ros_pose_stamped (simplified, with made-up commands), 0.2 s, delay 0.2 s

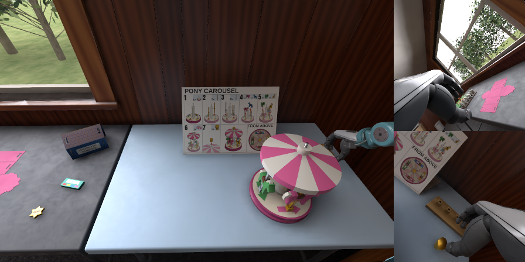R 377 -691 113, 0 0 -100, 90 -43 0, 48, tips 15 15 125, 21 79 126, 4 78 126. L 388 484 256, 57 31 -76, -67 -36 -65, 38, tips 15 -20 125, 21 -74 126, 4 -74 126. Base. Head -22 41. Camera 136 -31 639, 70 -28 -66, -37 -93 0
right_pose: {position: {x: 0.3774, y: -0.6909, z: 0.1131}, orientation: {x: -0.845, y: -0.534, z: -0.001, w: 0.001}}
right_gripper: {position: 0.0481}
right_thumb: {thumb_x: 0.0148, thumb_y: 0.0153, thumb_z: 0.1247}
right_index: {index_x: 0.0214, index_y: 0.0786, index_z: 0.1258}
right_middle: {middle_x: 0.0039, middle_y: 0.0782, middle_z: 0.1257}
left_pose: {position: {x: 0.3883, y: 0.4844, z: 0.2565}, orientation: {x: -0.806, y: 0.481, z: -0.174, w: 0.297}}
left_gripper: {position: 0.0382}
left_thumb: {thumb_x: 0.0148, thumb_y: -0.0204, thumb_z: 0.1247}
left_index: {index_x: 0.0211, index_y: -0.0737, index_z: 0.1259}
left_middle: {middle_x: 0.0042, middle_y: -0.0735, middle_z: 0.1255}
base: {forward: 0.0000, left: 0.0000, turn_left: 0.000}
head: {pan: -0.382, tilt: 0.722}

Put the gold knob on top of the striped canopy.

right_pose: {position: {x: 0.3707, y: -0.6951, z: 0.0868}, orientation: {x: -0.859, y: -0.512, z: -0.002, w: 0.003}}
right_gripper: {position: 0.0489}
right_thumb: {thumb_x: 0.0150, thumb_y: 0.0147, thumb_z: 0.1247}
right_index: {index_x: 0.0214, index_y: 0.0787, index_z: 0.1258}
right_middle: {middle_x: 0.0039, middle_y: 0.0778, middle_z: 0.1256}
left_pose: {position: {x: 0.3884, y: 0.4844, z: 0.2564}, orientation: {x: -0.806, y: 0.481, z: -0.174, w: 0.297}}
left_thumb: {thumb_x: 0.0147, thumb_y: -0.0206, thumb_z: 0.1247}
left_index: {index_x: 0.0211, index_y: -0.0738, index_z: 0.1259}
left_middle: {middle_x: 0.0042, middle_y: -0.0736, middle_z: 0.1255}
base: {forward: 0.0001, left: -0.0001, turn_left: 0.000}
